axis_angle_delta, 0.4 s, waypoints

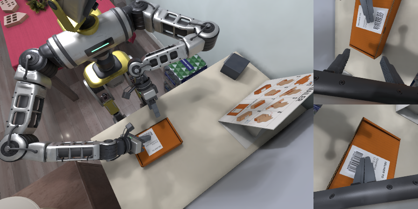R 445 -33 101, 6 71 -71, 80 39 46, 0. L 380 55 193, 57 -6 -82, -82 7 -57, 70. Base. Camera 611 -49 800, -37 20 -91, 57 82 -5

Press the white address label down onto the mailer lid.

right position: -0.8 0.1 -1.6; rotation: 0.31 0.80 0.52 0.2; gripper: 0.5
left position: -0.1 0.8 0.6; rotation: 0.70 0.09 0.71 0.7
